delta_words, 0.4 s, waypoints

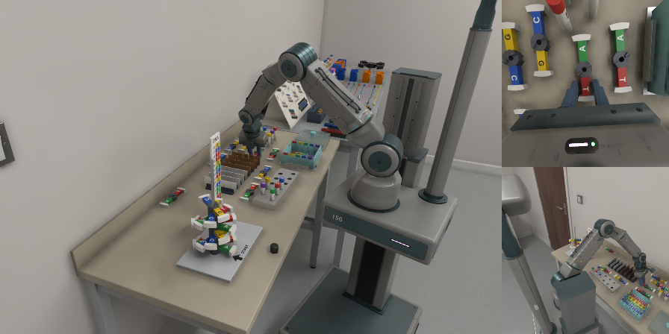R 31 676 1428, 12 94 32, 94 -1 -34, 28. Base. Camera 1491, 1 46 89, 100 -2 0

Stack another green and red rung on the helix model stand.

R near 1 tipaway 0 close 28 B500500500
